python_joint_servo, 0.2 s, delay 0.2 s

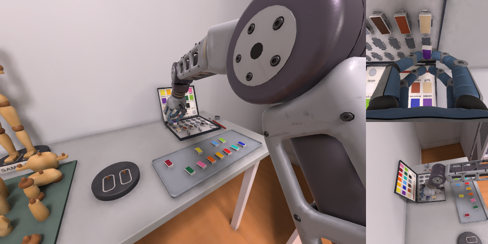R joints -37 31 70 5 54 -102, 859 459 59, 30 31 -90, -73 68 -1, 15, tips 18 -15 146, 18 16 146, -18 10 145, -18 -9 145. Torso joints 26. Base. Head 18 24. Camera 300 219 303, 87 29 -40, 31 -95 0
arm.servo_j([-0.648, 0.543, 1.222, 0.087, 0.939, -1.784])
arm.gripper.move(0.015)
arm.move_thumb(0.018, -0.015, 0.146)
arm.move_index(0.018, 0.016, 0.146)
arm.move_middle(-0.018, 0.010, 0.145)
arm.move_ring(-0.018, -0.009, 0.145)
torso.move(0.026)
base.move(0.000, 0.000, 0.000)
head.move(0.318, 0.413)

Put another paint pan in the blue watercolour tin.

arm.servo_j([-0.645, 0.554, 1.263, 0.097, 0.888, -1.804])
arm.gripper.move(0.000)
arm.move_thumb(0.018, -0.012, 0.145)
arm.move_index(0.019, 0.011, 0.145)
arm.move_ring(-0.018, -0.010, 0.145)
